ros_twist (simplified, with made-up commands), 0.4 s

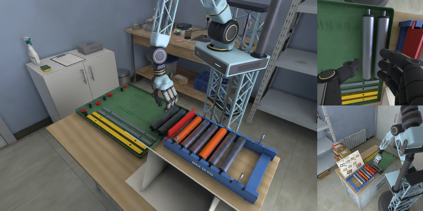R 527 191 116, -9 17 -98, -46 87 19, 39, tips 0 -33 176, 30 30 178, 0 30 178, -30 30 178. Base. Camera 860 930 715, -30 -74 -60, -93 38 0

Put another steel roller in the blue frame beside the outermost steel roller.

twist: {linear: {x: 0.001, y: 0.000, z: -0.093}, angular: {x: 0.00, y: 0.00, z: 0.00}}
gripper: {position: 0.039}
thumb: {thumb_x: 0.000, thumb_y: 0.000, thumb_z: 0.000}
index: {index_x: 0.000, index_y: 0.000, index_z: 0.000}
middle: {middle_x: 0.000, middle_y: 0.000, middle_z: 0.000}
ring: {ring_x: 0.000, ring_y: 0.000, ring_z: 0.000}
cmd_vel: {linear: {x: 0.000, y: 0.000}, angular: {z: 0.000}}
